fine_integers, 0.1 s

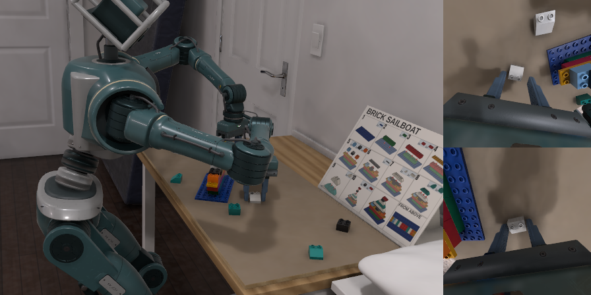R 421 -134 27, 0 1 -100, 98 -21 0, 39. L 424 121 61, 1 -1 -100, -84 -55 0, 46. Base. Camera -66 -1416 650, 27 91 -33, 96 -27 5
42132,-13406,2729,-24358,-19696,-150,3859,42437,12110,6072,27623,-14925,182,4556,0,0,0

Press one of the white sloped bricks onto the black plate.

42155,-13408,2727,-24364,-19688,-161,2059,42440,12109,6060,27623,-14925,180,4556,2,0,0
